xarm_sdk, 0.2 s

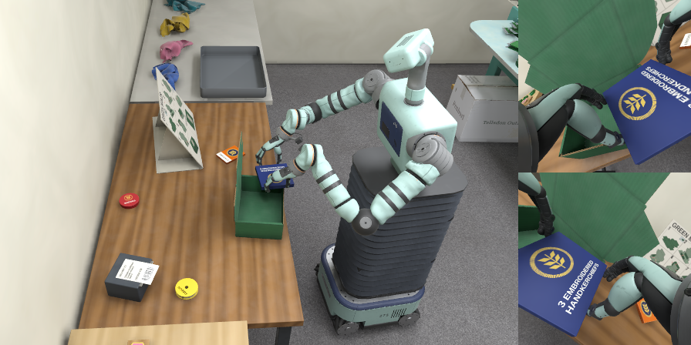R 538 -74 120, 1 20 -98, 100 -6 0, 57, tips 10 6 104, 16 75 105, 3 76 105. L 539 63 120, 1 -21 -98, -100 -7 0, 60, tips 12 -3 105, 17 -75 106, 3 -75 105. Base. Camera 905 1320 1292, -17 -74 -65, -98 19 4
right.set_servo_cartesian([538.4, -74.1, 119.6, -179.9, -11.6, 86.3])
right.set_gripper_position(600)
right.move_thumb(10.1, 5.7, 104.5)
right.move_index(16.0, 74.9, 105.3)
right.move_middle(3.3, 75.5, 105.2)
left.set_servo_cartesian([538.8, 63.1, 120.0, 179.8, -11.9, -86.1])
left.set_gripper_position(632)
left.move_thumb(11.7, -2.8, 104.9)
left.move_index(17.1, -75.2, 105.5)
left.move_middle(3.4, -75.5, 105.0)
base.move(0.0, 0.0, 0.0)

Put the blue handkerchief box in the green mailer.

right.set_servo_cartesian([538.8, -74.8, 119.5, -180.0, -11.9, 86.5])
right.set_gripper_position(630)
right.move_thumb(12.3, 3.4, 104.6)
right.move_index(17.8, 75.3, 105.4)
right.move_middle(3.3, 75.8, 105.2)
left.set_servo_cartesian([539.0, 59.3, 120.0, 179.7, -12.0, -86.2])
left.set_gripper_position(449)
left.move_thumb(13.4, -14.1, 105.0)
left.move_index(17.7, -67.0, 105.7)
left.move_middle(3.4, -71.3, 105.0)
base.move(0.3, -1.0, -0.1)
